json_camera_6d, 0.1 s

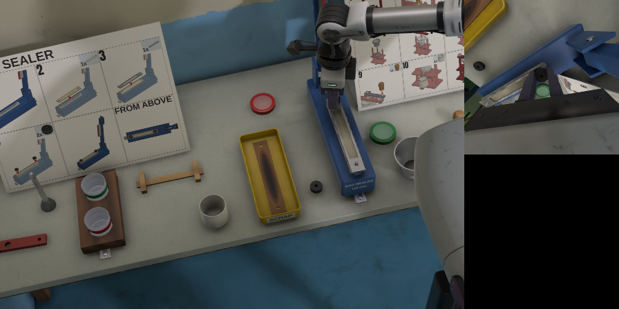R 220 -123 1675, 10 59 80, 14 -81 57, 23. Camera 1384, -10 -59 -80
{"arm": {"position": [0.220, -0.123, 1.675], "rotation": [-0.985, -0.052, 0.163, 0.137, -0.807, 0.575], "gripper": 0.023}}

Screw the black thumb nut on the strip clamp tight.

{"arm": {"position": [0.221, -0.122, 1.675], "rotation": [-0.815, -0.412, 0.407, 0.570, -0.696, 0.437], "gripper": 0.033}}
